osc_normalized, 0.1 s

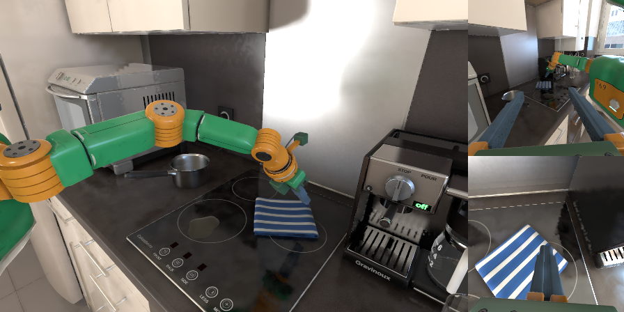R 266 -666 83, 32 -53 -79, -85 -52 0, 0. L 345 107 305, -11 -99 -7, -99 10 6, 80. Camera -279 -457 457, 91 -5 -41, -6 -100 0

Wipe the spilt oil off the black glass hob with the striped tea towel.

[0.002, 0.003, -0.003, 0.000, 0.000, 0.000, 1.00, 0.000, 0.000, 0.000, 0.000, 0.000, 0.000, -1.00]
